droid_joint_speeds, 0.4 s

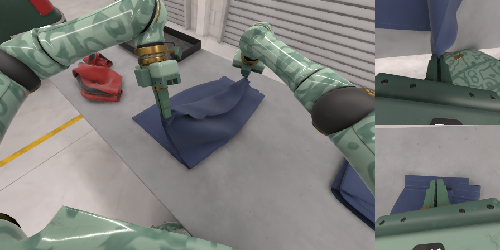R joints 89 3 -70 40 68 -87 78, 758 -122 889, 49 -15 -86, -27 -96 1, 3. L joints 94 38 -73 106 160 -124 82, 408 120 980, -42 -23 -88, -46 -78 42, 4. Torso joints 246. Base. Head 12 54. Camera 177 15 1270, 57 12 -81, 20 -98 0

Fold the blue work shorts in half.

[-0.02, 0.07, 0.00, 0.11, 0.01, -0.05, 0.05, 1.00, 0.00, -0.02, 0.00, 0.02, -0.02, 0.03, 0.02, 1.00, 0.000, 0.005, 0.007, 0.000, 0.00, 0.00]
